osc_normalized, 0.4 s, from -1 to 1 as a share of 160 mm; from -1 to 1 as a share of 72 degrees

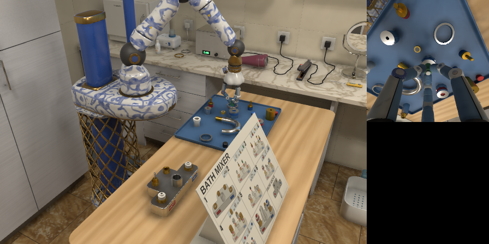R 448 220 86, 0 0 -100, 93 37 0, 10, tips 0 -12 146, 12 7 146, -12 7 146. Base. Camera 959 -1096 810, -44 74 -52, 86 50 -2

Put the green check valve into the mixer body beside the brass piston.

[-0.025, -0.584, 0.030, 0.000, 0.000, 0.000, 1.00, 0.000, 0.000, 0.000, 0.000, 0.000, 0.000, 0.000, 0.000, 0.000, 0.000, 0.000, 0.000]
